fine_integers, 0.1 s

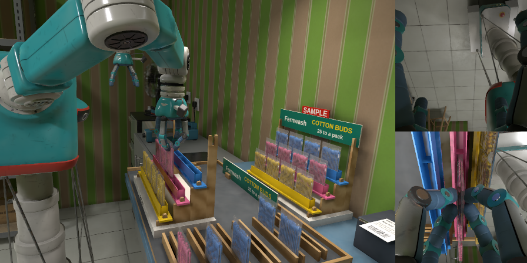R 341 -301 189, -1 3 -100, -64 76 3, 11, tips 0 -13 122, 12 0 122, 0 11 123, -13 0 122. L 332 269 321, 0 0 -100, 62 -78 0, 126, tips 0 73 123, 73 0 123, 0 -73 123, -73 0 123. Base. Camera 108 -936 372, 43 88 -21, 90 -43 3
34084,-30127,18883,10750,-29500,-560,1085,0,-1299,12201,1151,0,12241,0,1126,12269,-1324,0,12225,33210,26891,32145,29630,10308,-40,12610,0,7273,12311,7281,0,12308,0,-7281,12308,-7281,0,12308,0,0,0

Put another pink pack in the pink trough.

34063,-30092,17857,10786,-29516,-636,0,0,-1045,12092,689,0,11984,0,629,11992,-890,0,12009,33232,26890,32141,29631,10308,-40,12610,0,7273,12311,7281,0,12307,0,-7281,12308,-7280,0,12308,-5,0,0
